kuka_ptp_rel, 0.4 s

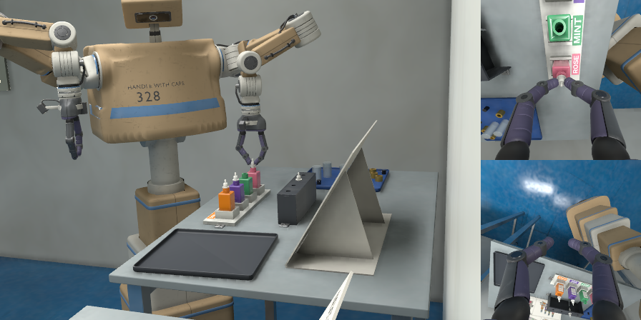R joints 140 54 -122 139 -76 24 14, 269 -326 1071, 0 0 -100, -92 40 0, 23, tips 0 -20 146, 0 20 146. L joints 114 27 -119 140 -63 0 -117, 253 212 969, 0 -1 -100, -71 -71 0, 7, tips 0 13 146, 0 -11 146. Torso joints 558. Base. Camera 1822 -567 1357, -88 41 -21, 43 90 -5

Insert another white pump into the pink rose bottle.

R: GRIP(22.9)
L: PTP_REL {A1 -0.93, A2 -0.44, A3 -0.31, A4 -0.62, A5 0.02, A6 -0.68, A7 -0.28}
L: GRIP(0.0)
